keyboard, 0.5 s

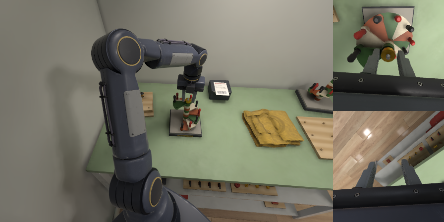R 533 488 4, 0 100 0, -75 0 66, 50. L 102 535 533, 0 100 0, 99 0 -15, 34. Base. Head 45 49. Camera 728, 0 76 65, 100 0 0

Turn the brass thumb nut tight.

L> r1 s1 q61
